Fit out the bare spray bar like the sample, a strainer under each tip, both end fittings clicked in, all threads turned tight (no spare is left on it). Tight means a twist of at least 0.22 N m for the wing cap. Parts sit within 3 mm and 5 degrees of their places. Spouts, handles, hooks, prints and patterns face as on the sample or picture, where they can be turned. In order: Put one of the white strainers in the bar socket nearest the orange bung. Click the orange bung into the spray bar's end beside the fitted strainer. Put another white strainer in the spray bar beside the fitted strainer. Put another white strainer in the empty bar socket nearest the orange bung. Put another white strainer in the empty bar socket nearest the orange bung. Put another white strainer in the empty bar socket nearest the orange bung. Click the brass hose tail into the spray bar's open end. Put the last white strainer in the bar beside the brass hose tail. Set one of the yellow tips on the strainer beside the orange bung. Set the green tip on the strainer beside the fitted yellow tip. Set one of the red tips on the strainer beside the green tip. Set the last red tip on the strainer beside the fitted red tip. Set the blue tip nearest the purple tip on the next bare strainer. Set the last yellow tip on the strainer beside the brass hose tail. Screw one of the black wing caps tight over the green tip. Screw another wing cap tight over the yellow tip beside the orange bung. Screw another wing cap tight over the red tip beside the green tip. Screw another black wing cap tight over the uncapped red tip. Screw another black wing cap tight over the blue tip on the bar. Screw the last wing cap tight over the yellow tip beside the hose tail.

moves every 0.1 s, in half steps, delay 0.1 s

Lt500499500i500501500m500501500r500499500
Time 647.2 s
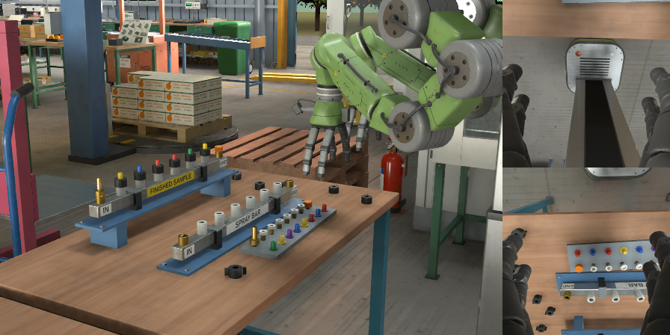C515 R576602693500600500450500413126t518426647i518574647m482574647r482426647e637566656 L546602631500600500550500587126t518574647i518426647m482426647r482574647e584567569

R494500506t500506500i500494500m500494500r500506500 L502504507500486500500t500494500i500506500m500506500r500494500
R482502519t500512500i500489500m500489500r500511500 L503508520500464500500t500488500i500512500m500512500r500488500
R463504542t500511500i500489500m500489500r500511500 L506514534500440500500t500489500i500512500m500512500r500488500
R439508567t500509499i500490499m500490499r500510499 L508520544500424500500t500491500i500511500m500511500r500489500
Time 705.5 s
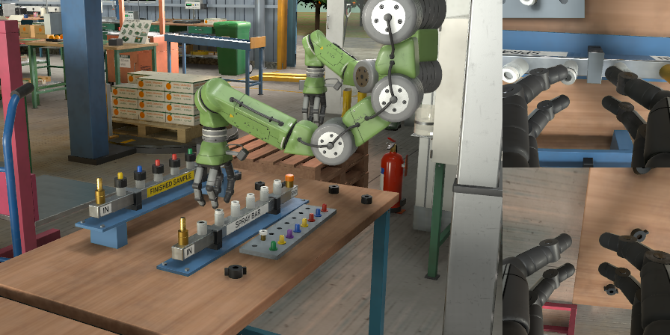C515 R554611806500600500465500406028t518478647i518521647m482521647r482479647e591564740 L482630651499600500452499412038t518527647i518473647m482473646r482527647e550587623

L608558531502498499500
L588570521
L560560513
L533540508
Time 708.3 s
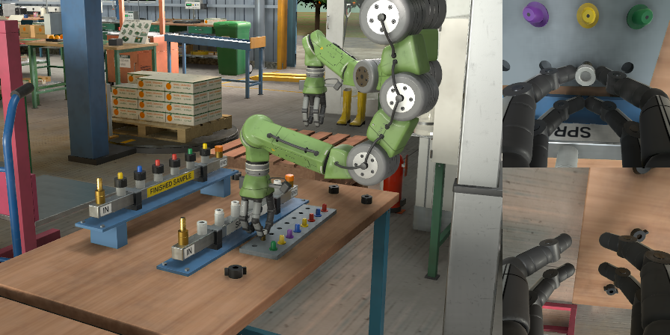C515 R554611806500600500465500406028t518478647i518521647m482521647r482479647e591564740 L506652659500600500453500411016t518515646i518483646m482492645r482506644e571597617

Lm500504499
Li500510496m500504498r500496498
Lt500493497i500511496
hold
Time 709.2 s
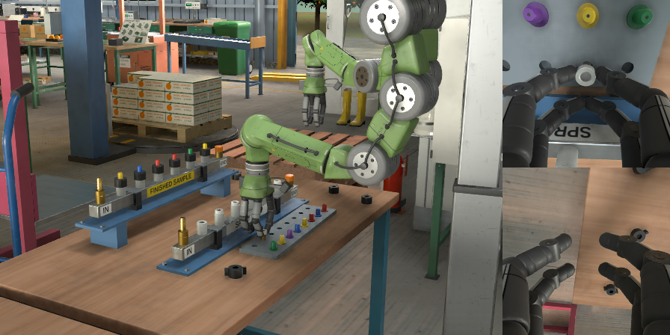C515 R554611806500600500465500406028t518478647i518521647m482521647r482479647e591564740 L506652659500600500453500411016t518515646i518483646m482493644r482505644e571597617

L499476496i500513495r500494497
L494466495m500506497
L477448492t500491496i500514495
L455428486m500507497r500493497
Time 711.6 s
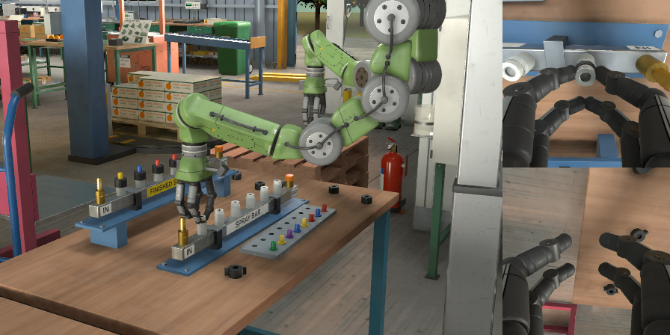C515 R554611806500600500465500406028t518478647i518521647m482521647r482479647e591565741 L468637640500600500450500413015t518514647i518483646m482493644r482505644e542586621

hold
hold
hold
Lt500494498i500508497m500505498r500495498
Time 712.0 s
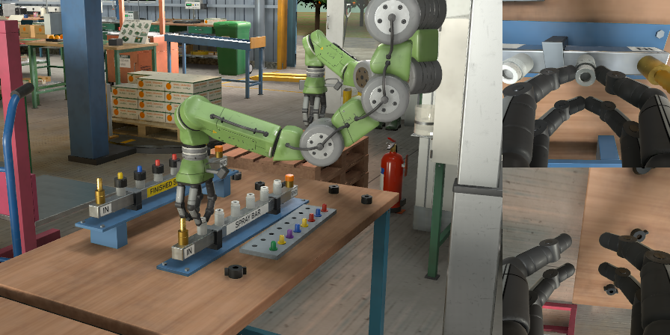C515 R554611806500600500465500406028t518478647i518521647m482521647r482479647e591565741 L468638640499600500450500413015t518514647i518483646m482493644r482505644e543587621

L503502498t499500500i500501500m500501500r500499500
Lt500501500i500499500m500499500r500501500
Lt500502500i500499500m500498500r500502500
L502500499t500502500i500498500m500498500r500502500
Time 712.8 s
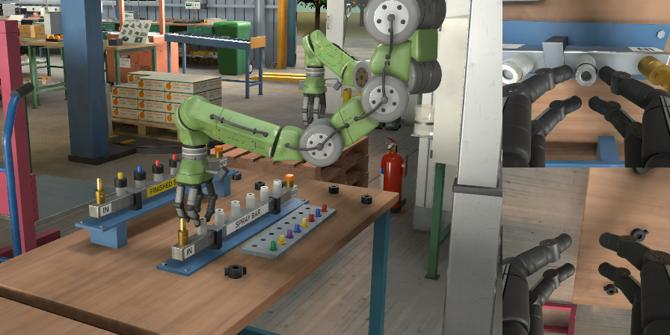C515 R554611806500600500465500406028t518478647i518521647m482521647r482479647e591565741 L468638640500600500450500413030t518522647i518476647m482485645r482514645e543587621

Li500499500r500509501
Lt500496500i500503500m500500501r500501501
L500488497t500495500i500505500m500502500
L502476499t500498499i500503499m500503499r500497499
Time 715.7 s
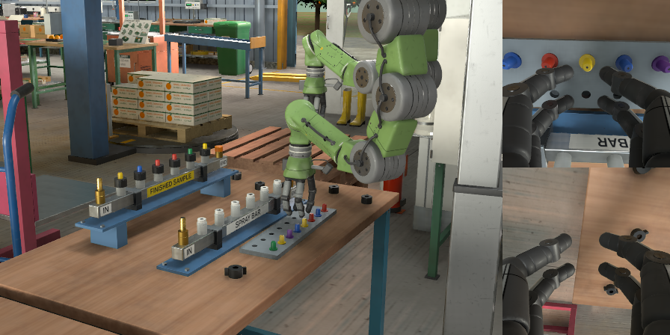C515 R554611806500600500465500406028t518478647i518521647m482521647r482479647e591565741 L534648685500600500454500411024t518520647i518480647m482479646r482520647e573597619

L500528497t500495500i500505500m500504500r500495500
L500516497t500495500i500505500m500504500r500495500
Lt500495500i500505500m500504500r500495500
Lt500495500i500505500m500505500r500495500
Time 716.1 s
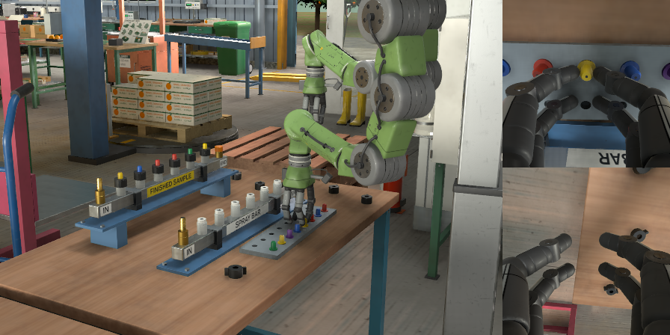C515 R554611806500600500465500406028t518478647i518521647m482521647r482479647e591565741 L534654685500600500454500411012t518513647i518486647m482484646r482514647e573598618

Lt500500499i500500499r500495500
Lt500501499i500500499m500505500r500495500
Lm500505500r500495500
Lm500505500r500495500
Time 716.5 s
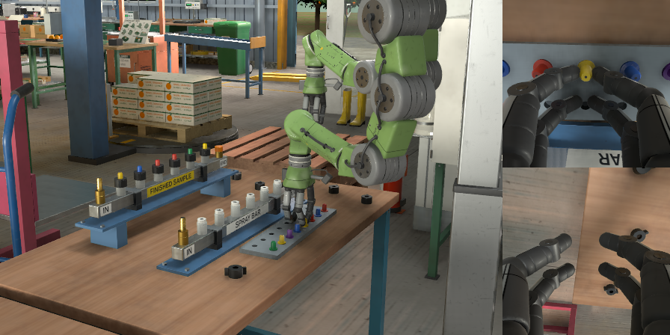C515 R554611806500600500465500406028t518478647i518521647m482521647r482479647e591565741 L534654684500600500454500411011t518513647i518486647m482489646r482509647e573598618

L502498499m500505500
Lt500498499i500504498m500503498r500496498
Lt500494497i500510496m500509495r500490494
Lt500490495i500515493m500514492r500484491
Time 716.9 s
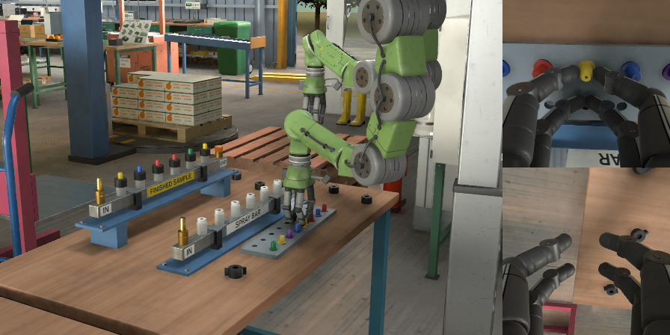C515 R554611806500600500465500406028t518478647i518521647m482521647r482479647e591565741 L534654685500600500454500411010t518513646i518487646m482493647r482505647e573598618

Lt500489496i500515494m500515493r500484492
L500494497m500515493
L499486498
L498474504i500515494
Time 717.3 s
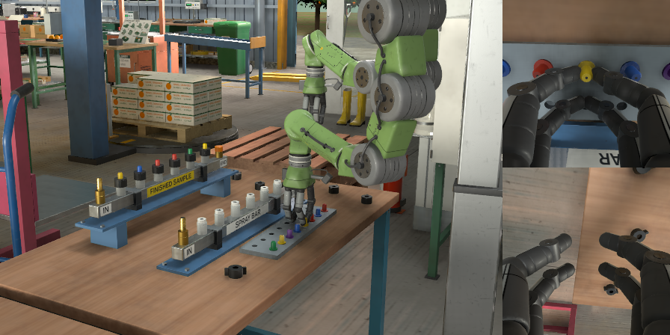C515 R554611806500600500465500406028t518478647i518521647m482521647r482479647e591565741 L534653685500600500454500411007t518511646i518488646m482493646r482504646e573598618

L494462515
L480448547500502500500
L467440580
L458432604500502500500
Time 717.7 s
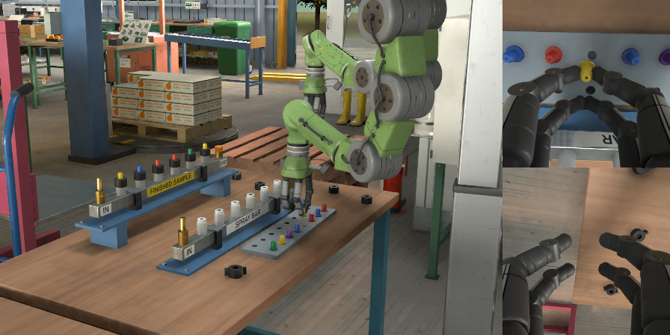C515 R554610806500600500465500406028t518478647i518521647m482521647r482479647e591565741 L532646689500600500453500412007t518511646i518488646m482493646r482504646e571596623

L454432612500504500500
L454440612
L457454602502504499500
L468474577
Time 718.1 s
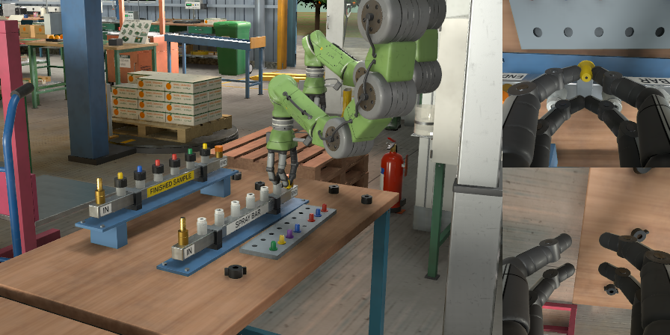C515 R554611807500600500465500406028t518478647i518521647m482521647r482479647e591565741 L522633712500600499451499413007t518511646i518488646m482493646r482504646e558587646

L479490548
L493500520
hold
L502500496
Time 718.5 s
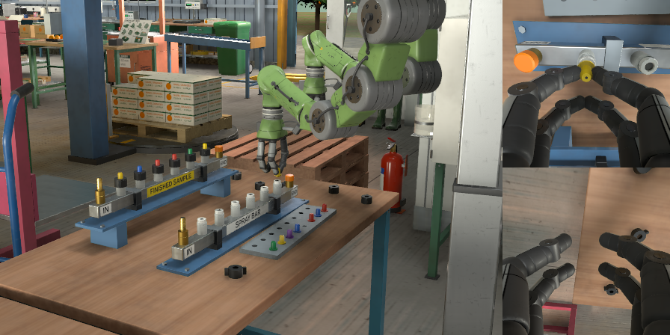C515 R554611806500600500465500406028t518478647i518521647m482521647r482479647e591565740 L517630725501600499450500413007t518511646i518488646m482493646r482504646e553581658

hold
L500500497
L499508496
L499514496
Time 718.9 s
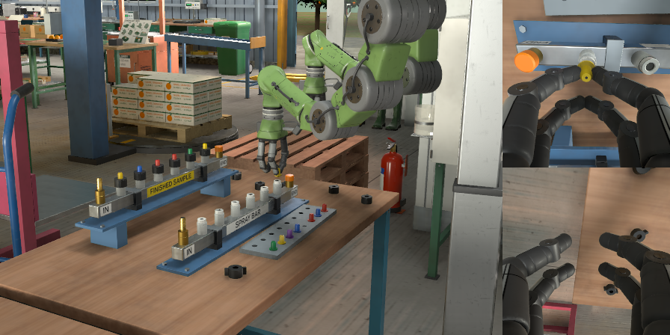C515 R554611806500600500465500406028t518478647i518521647m482521647r482479647e591565740 L517630725500600500450500413007t518511646i518488646m482493646r482504646e553581657

L501518494
L502516496
hold
hold
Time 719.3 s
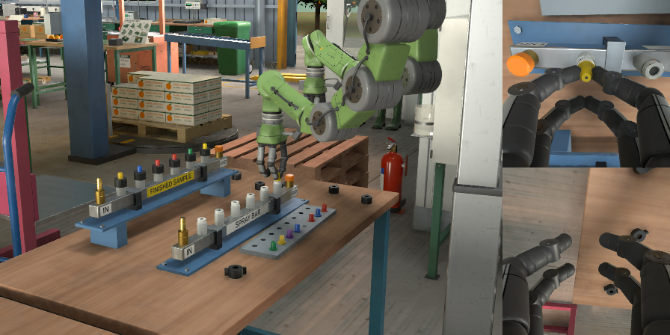C515 R554611806500600500465500406028t518478647i518521647m482521647r482479647e591565740 L517634724500600500450500413007t518511646i518488646m482493646r482504646e553582657

hold
Lt500493497i500511496m500511495r500489495
Lt500497499i500504499m500504499r500496499
Lt500501500i500499500m500499500r500501500
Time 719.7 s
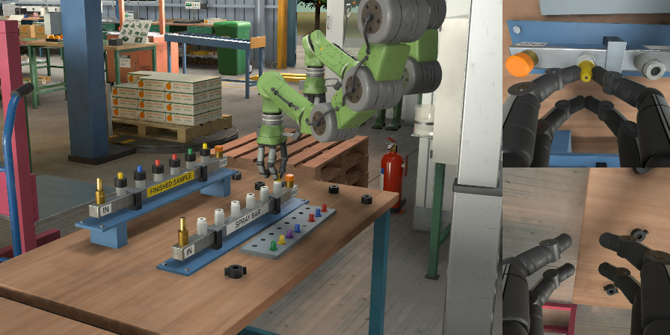C515 R554611806500600500465500406028t518478647i518521647m482521647r482479647e591565740 L517634724500600500450500413007t518511646i518488646m482493646r482504646e553582657

L500498497t500501500i500499500m500499500
Lt500502500i500498500m500498500r500502500
Lt500502500i500498500m500498500
Lt500506500i500494500m500493500r500507500
Lt500509500i500491500m500488500r500515500
Lt500507500i500493500m500489500r500514500
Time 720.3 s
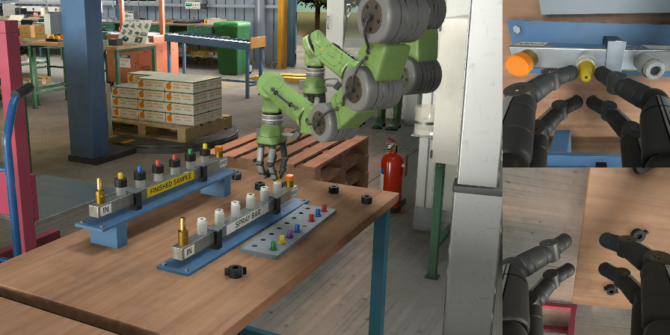C515 R554611806500600500465500406028t518478647i518521647m482521647r482479647e591565740 L517634724500600500450500413018t518517646i518483646m482487646r482510646e553582657

Li500497500r500510500
L503496498m500496500
L503486498
L502474496
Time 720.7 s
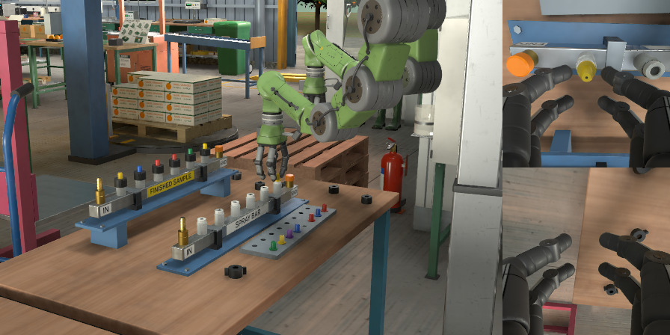C515 R554611806500600500465500406028t518478647i518521647m482521647r482479647e591565740 L517633724500600500450500413029t518522646i518478646m482478646r482522646e553582657

L500468490
L499472478
L497484442
L495500406
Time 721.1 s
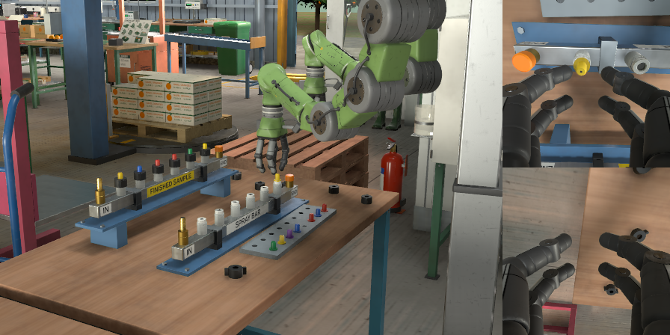C515 R554611806500600500465500406028t518478647i518521647m482521647r482479647e591565740 L517628721500600500450500413029t518522646i518478646m482477646r482522647e553581656

L493514380498498501500
L493524370
L493530368
L493532368499498498500
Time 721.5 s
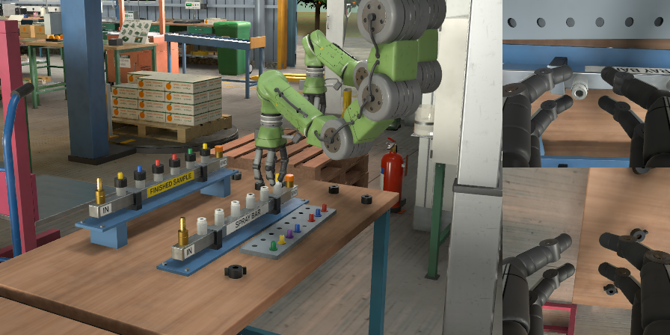C515 R554610806500600500465500406028t518478647i518521647m482521647r482479647e591565740 L515632694500600501451500413029t518522646i518478646m482477646r482522647e560590634

L492536369
L493538370498498501500
L493538370498498501500
L493538370
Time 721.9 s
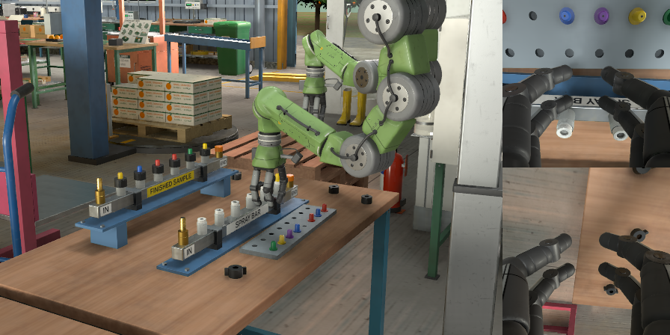C515 R554611806500600500465500406028t518478647i518521647m482521647r482479647e591565741 L513638670500600501452501412029t518522646i518478646m482477646r482522647e568594621

L495536376497498500500
L496534388
L496526418498498501500
L498516447
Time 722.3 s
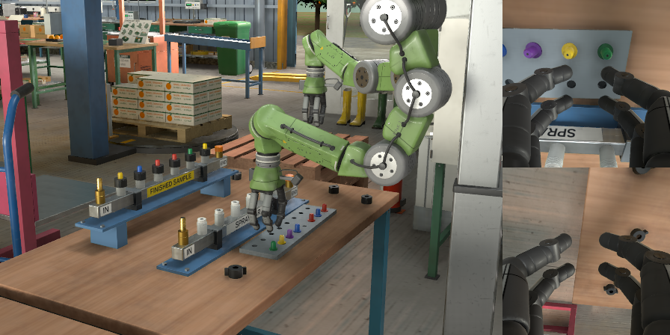C515 R554610806500600500465500406028t518478647i518521647m482521647r482479647e591565741 L512645646500600501453501412029t518522646i518478646m482477646r482522647e579595612

L498506474
hold
L502500499
hold
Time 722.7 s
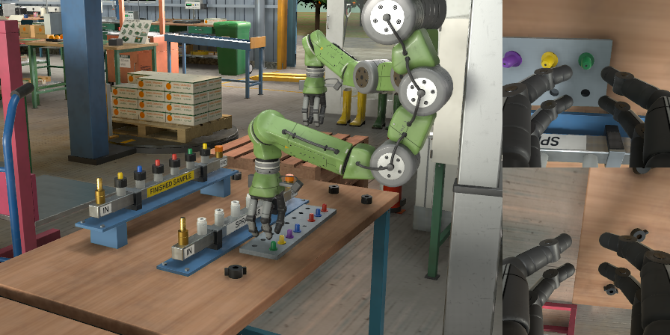C515 R554611806500600500465500406028t518478647i518521647m482521647r482479647e591565741 L511647642500600500454500411029t518522646i518478646m482477646r482522647e581596611

L503502498t500498500i500502500m500502500r500497500
L502516499t500496500i500504500m500504500r500495500
L502532499i500504500m500504500
L502536499t500496500i500504500m500504500r500495500
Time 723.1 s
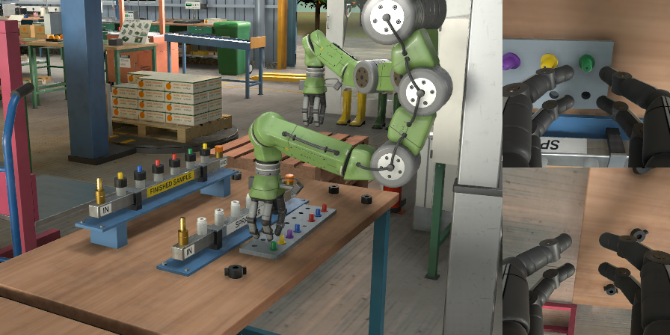C515 R554610806500600500465500406028t518478647i518521647m482521647r482479647e591565741 L512649642500600500454500411023t518520646i518480646m482480646r482519647e582596611

L500528497t500496500i500504500m500504500r500495500
L500514497t500496500i500504500m500504500r500495500
Lt500496500i500504500m500504500r500495500
L502500499t500496500i500504500m500504500r500495500
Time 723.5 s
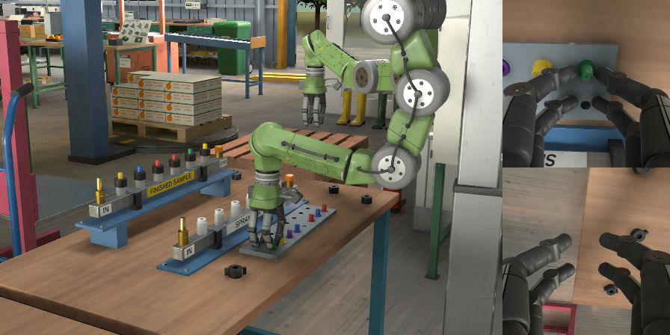C515 R554611806500600500465500406028t518478647i518521647m482521647r482479647e591565741 L512654642500600500454500411014t518515646i518485646m482484646r482514647e582597611

L502500499t500496500i500504500m500504500r500495500
Lt500498500i500502500m500504500r500495500
Lt500501500i500499500m500504500r500495500
Lm500504500r500495500
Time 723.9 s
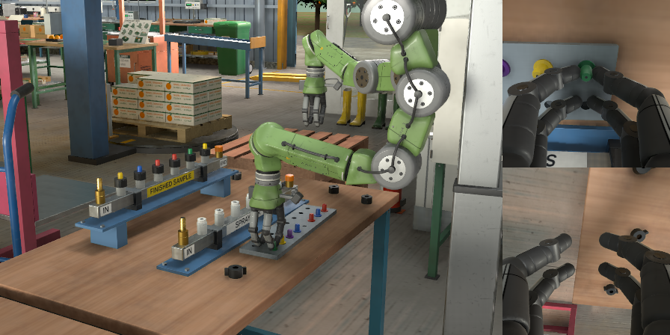C515 R554611806500600500465500406028t518478647i518521647m482521647r482479647e591565741 L512654642500600500454500411010t518513647i518487647m482489646r482508647e582597611

Lm500504500
Lm500505500
Li500501500m500503500
Lt500495498i500507497m500507497r500492496
Lt500497500i500503500m500504499r500498499
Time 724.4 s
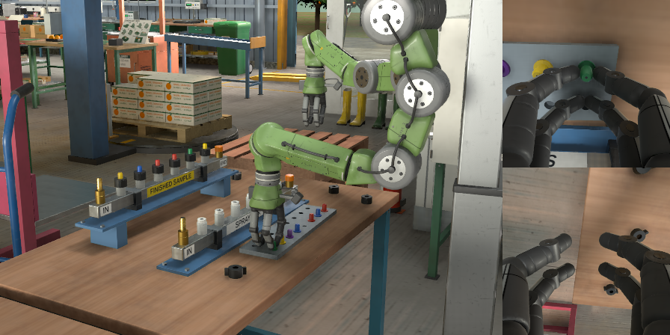C515 R554611806500600500465500406028t518478647i518521647m482521647r482479647e591565741 L512654642500600500454500411012t518514647i518486647m482492647r482506647e582597611

Lt500499500i500501500m500503499r500497499
Lt500496498i500507497m500509496r500491496
Lt500491496i500514494m500515493r500484492
Lt500489495i500517493m500518491r500482490
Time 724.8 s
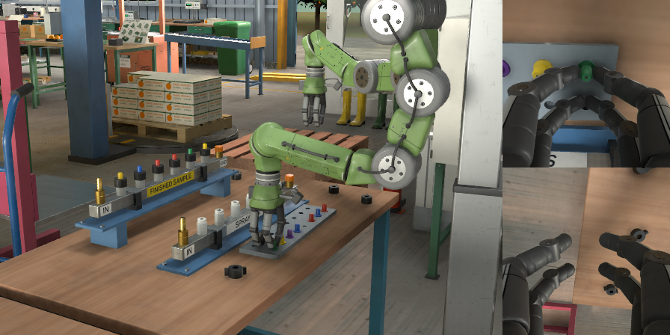C515 R554611806500600500465500406028t518478647i518521647m482521647r482479647e591565741 L512654642500600500454500411009t518512646i518487647m482493647r482505647e582597611

Li500515494
Lr500482491
hold
L500494497
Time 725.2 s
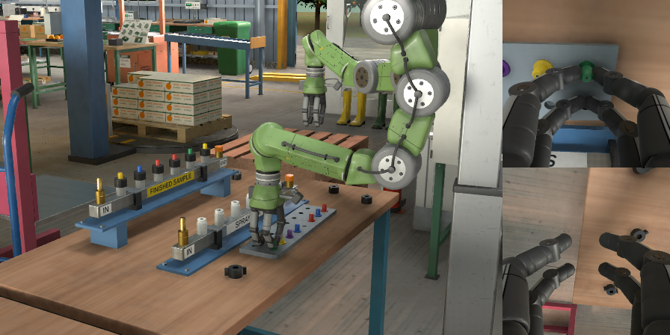C515 R554611806500600500465500406028t518478647i518521647m482521647r482479647e591565741 L512654642500600500454500411007t518512646i518488646m482493647r482504646e582597611

L502486499
L500476503
L500468513
L498460544
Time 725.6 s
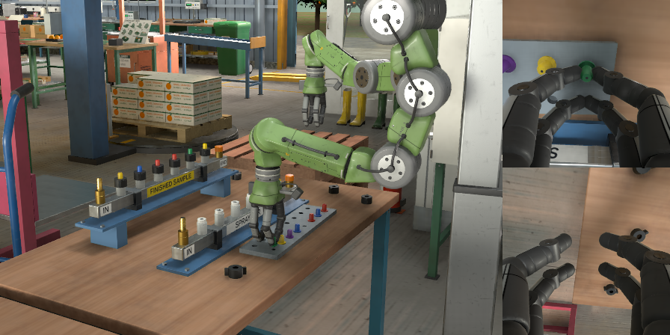C515 R554611806500600500465500406028t518478647i518521647m482521647r482479647e591565741 L512650643500600500454500411007t518512646i518488646m482493647r482504647e582597611

L496454578
L492450603499502498500
L492450616
L493450620502502499500
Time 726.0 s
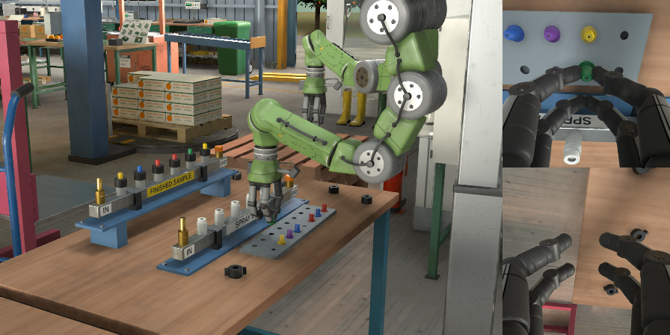C515 R554610806500600500465500406028t518478647i518521647m482521647r482479647e591565741 L510641660500600499453499412007t518512646i518488646m482493647r482504647e574595615

L494452619503502500500
L493460620503504500500
L491470622
L492480616502502499500
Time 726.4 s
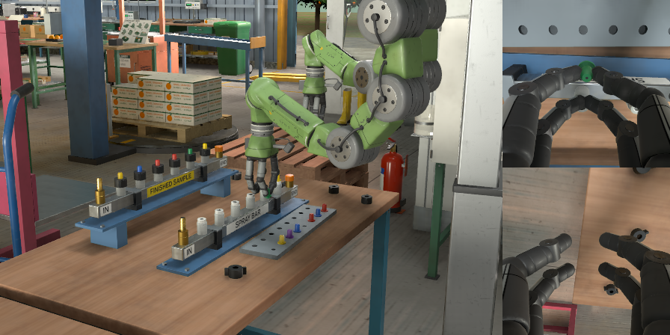C515 R554611806500600500465500406028t518478647i518521647m482521647r482479647e591565741 L508632689500600499451499413007t518512646i518488646m482493647r482504647e558590634

L493486605
L495494576503502500500
L498498547
L499500518
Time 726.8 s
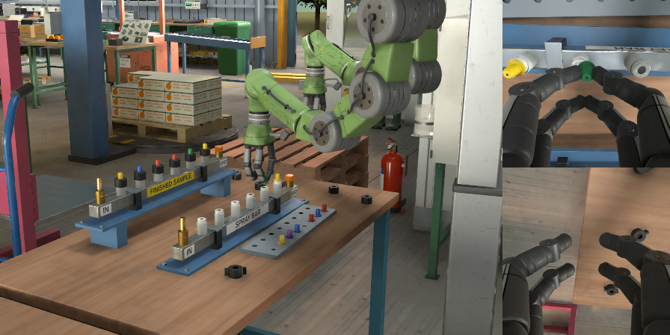C515 R554611807500600500465500406028t518478647i518521647m482521647r482479647e591565740 L507630706500600499450499413007t518512646i518488646m482493647r482504647e552586645

hold
L501500494
hold
hold
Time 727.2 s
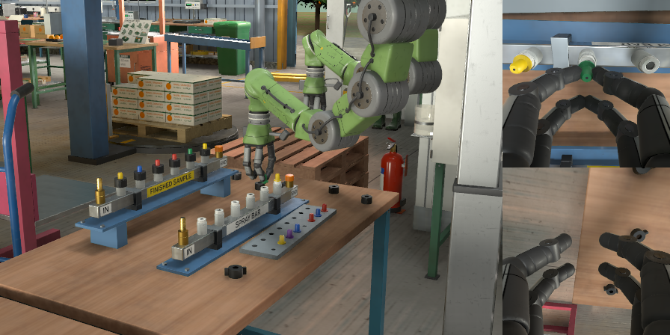C515 R554610806500600500465500406028t518478647i518521647m482521647r482479647e591565740 L507630708500600500450500413007t518512646i518488646m482493647r482504647e552585647

hold
L500508497
L502514496
L502518496
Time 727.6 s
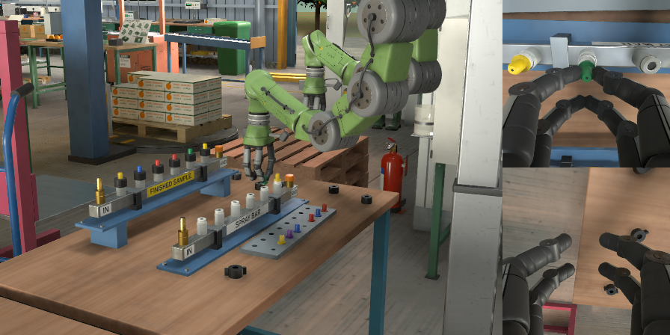C515 R554611806500600500465500406028t518478647i518521647m482521647r482479647e591565740 L507632708500600500450500413007t518512646i518488646m482493647r482504647e552586647

L500516497
hold
hold
hold
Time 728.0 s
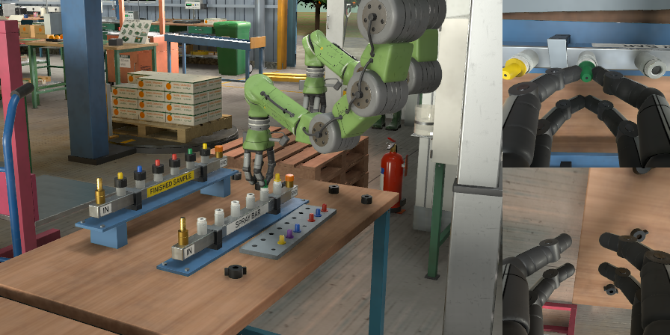C515 R554611806500600500465500406028t518478647i518521647m482521647r482479647e591565740 L507634708500600500450500413008t518512646i518488646m482493647r482505647e552586647

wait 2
Lt500494497i500509496m500511495r500489495
Lt500499499i500502499m500502499r500498499
L502498496t500501500i500499500m500499500r500501500
Lt500501500i500499500m500499500r500501500
Lt500502500i500498500m500498500r500502500
Lt500503500i500498500m500498500r500502500
Lt500508500i500492500m500490499r500510499
Lt500509501i500490501m500487500r500516500
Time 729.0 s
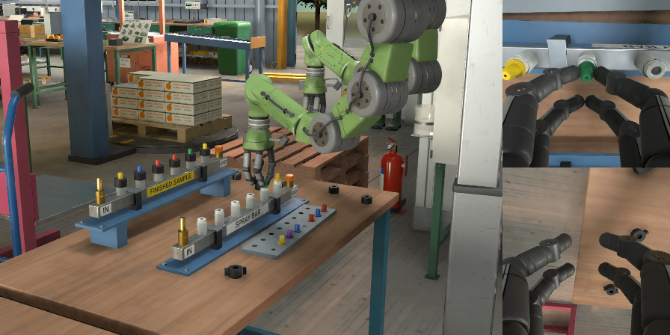C515 R554611806500600500465500406028t518478647i518521647m482521647r482479647e591565740 L507634708500600500450500413014t518516646i518485646m482490647r482507647e552586646

Lt500506501i500493501m500489500r500514500
Lt500502500i500497500
L500496497
L500488497
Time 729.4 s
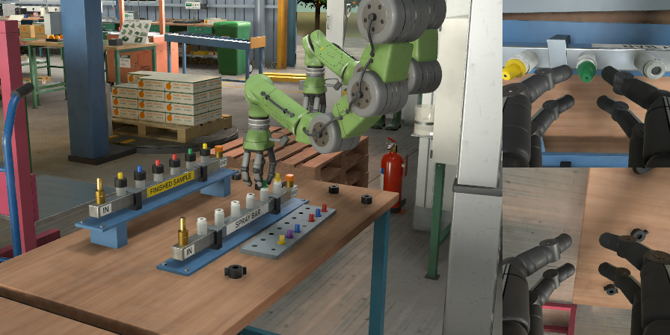C515 R554611806500600500465500406028t518478647i518521647m482521647r482479647e591565740 L507634708500600500450500413029t518523647i518477647m482479647r482521647e552586646

L502476499
L506470498
L516472501
L545480506
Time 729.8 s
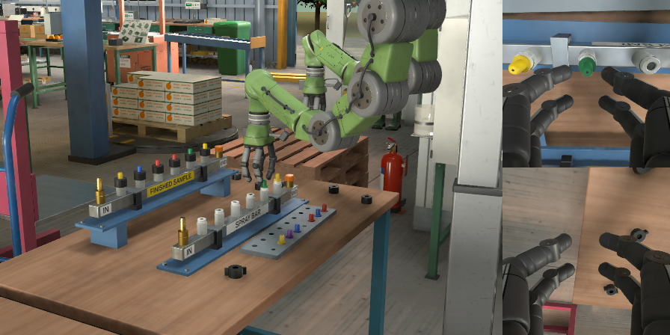C515 R554611806500600500465500406028t518478647i518521647m482521647r482479647e591565740 L507630708500600500450500413029t518522646i518477646m482478647r482523647e552585647

L578490514500498500500
L600510517500496500500e541510492
L609528519
L606548518500498500500
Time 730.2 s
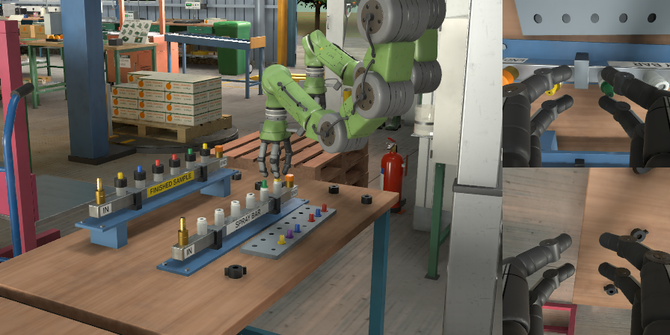C515 R554610806500600500465500406028t518478647i518521647m482521647r482479647e591565740 L524629711500600500452500412029t518523646i518477646m482478647r482523647e561587645

L598564517
L586566515500496497500
L575556514
L554540509502498499500
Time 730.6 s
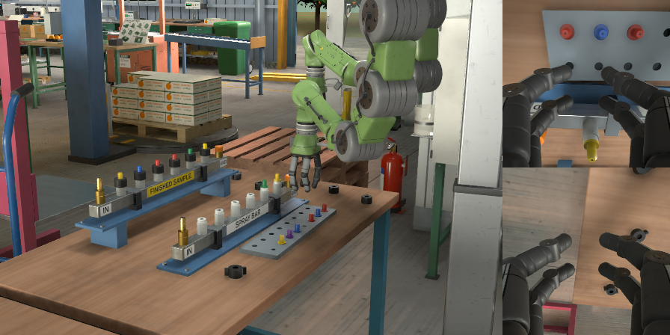C515 R554611806500600500465500406028t518478647i518521647m482521647r482479647e591565740 L542640715500600499453499412029t518523646i518477646m482478647r482523647e567592643

L535524504
L517510500
hold
hold
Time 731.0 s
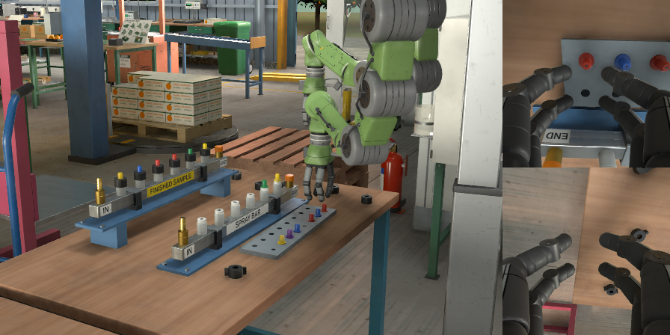C515 R554611806500600500465500406028t518478647i518521647m482521647r482479647e591565740 L551647716500600500454500411029t518523646i518477646m482478647r482523647e569593642

hold
hold
L499516498t500498501i500502501m500503500r500496500
L500532500t500496501i500504501m500506500r500494500
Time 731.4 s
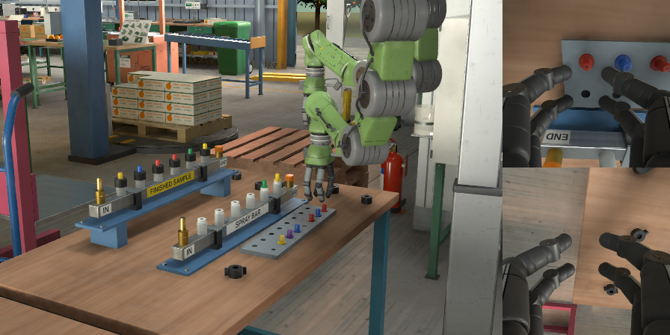C515 R554611806500600500465500406028t518478647i518521647m482521647r482479647e591565740 L550647716500600500454500411029t518523646i518477646m482478647r482523647e569593642

L502534499t500496500i500505500
L502526499t500494500i500506500m500506500r500494500
L500516497t500494500i500506500m500506500r500494500
Lt500495500i500506500m500506500r500494500
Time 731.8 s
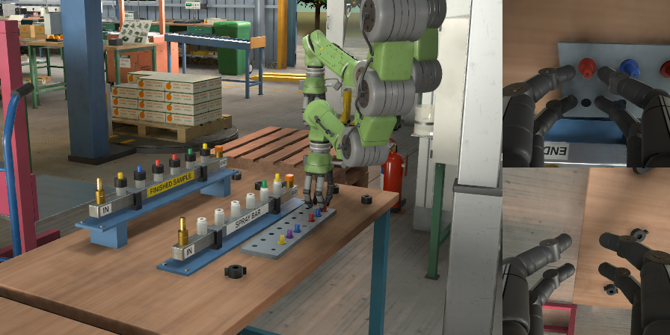C515 R554611806500600500465500406028t518478647i518521647m482521647r482479647e591565740 L550653717500600500454500411020t518518647i518482647m482483647r482517647e569594642

Lt500494500i500506500m500506500r500494500
Lt500494500i500506500m500506500r500494500
Lt500499500i500501500m500506500r500494500
Lt500497499i500504498m500502499r500498499
